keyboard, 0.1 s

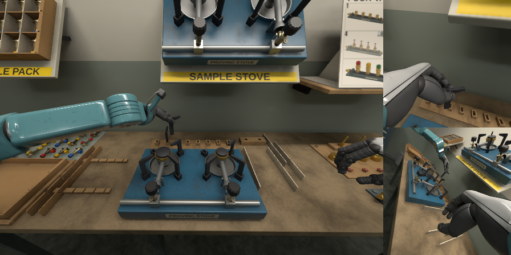R 385 257 196, -19 97 17, -72 -26 65, 22, tips 15 28 124, 21 65 125, 4 66 126. L -85 250 449, 61 68 40, 53 2 -85, 4, tips 15 -37 125, 22 -54 126, 4 -56 125. Base. Head 0 33. Camera 438, 0 54 84, 100 0 0

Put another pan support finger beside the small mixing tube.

L> d11 s5 e6 x4
